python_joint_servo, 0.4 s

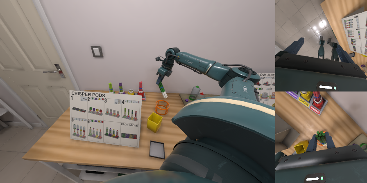R joints 71 88 -63 88 -89 83 -9, 429 -555 239, 26 3 -97, 15 -99 0, 28. L joints 129 42 -111 89 118 -97 43, 473 236 385, 0 0 -100, 0 -100 0, 110. Torso joints 425. Base. Head -41 36. Camera 95 -58 569, 61 -53 -58, -66 -75 0
right.servo_j([1.243, 1.540, -1.106, 1.533, -1.549, 1.448, -0.157])
right.gripper.move(0.028)
left.servo_j([2.246, 0.739, -1.934, 1.546, 2.052, -1.700, 0.747])
left.gripper.move(0.110)
torso.move(0.425)
base.move(0.000, 0.000, 0.000)
head.move(-0.716, 0.625)

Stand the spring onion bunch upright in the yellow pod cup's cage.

right.servo_j([1.293, 1.429, -1.218, 1.699, -1.845, 1.075, 0.414])
right.gripper.move(0.022)
left.servo_j([2.245, 0.740, -1.935, 1.547, 2.051, -1.698, 0.747])
head.move(-0.718, 0.625)
